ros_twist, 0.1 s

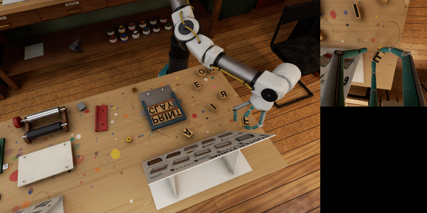R 612 -516 63, -11 -5 -99, 90 43 -12, 48, tips 0 -30 199, 26 15 200, -26 16 200. Base. Camera 559 -1060 839, -32 44 -84, 83 55 -3

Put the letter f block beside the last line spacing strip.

twist: {linear: {x: 0.000, y: 0.000, z: 0.000}, angular: {x: 0.00, y: 0.00, z: 0.00}}
gripper: {position: 0.044}
thumb: {thumb_x: 0.000, thumb_y: 0.000, thumb_z: 0.000}
index: {index_x: 0.000, index_y: 0.000, index_z: 0.000}
middle: {middle_x: 0.006, middle_y: -0.010, middle_z: -0.006}
cmd_vel: {linear: {x: 0.000, y: 0.000}, angular: {z: 0.00}}
